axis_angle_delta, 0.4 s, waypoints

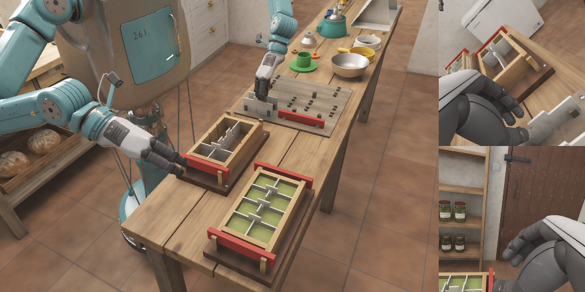R 558 -341 1059, 37 51 -78, 92 -29 24, 30, tips 15 24 124, 24 70 125, 6 69 125. L 415 193 888, 0 0 -100, -17 99 0, 13, tips 15 -33 125, 24 -61 125, 6 -61 125. Base. Camera 939 -640 1479, -51 58 -63, 78 62 -6

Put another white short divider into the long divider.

right position: 0.0 0.0 0.0; gripper: 3.0; thumb: 0.0 0.1 0.0; index: 0.0 0.0 0.0; middle: 0.0 0.0 0.0
left position: 0.0 0.1 -3.6; rotation: 0.31 -0.65 -0.69 0.7; gripper: 1.3; thumb: 0.0 0.0 0.0; index: 0.0 0.0 0.0; middle: 0.0 0.0 0.0
base: 0.0 0.0 0.0
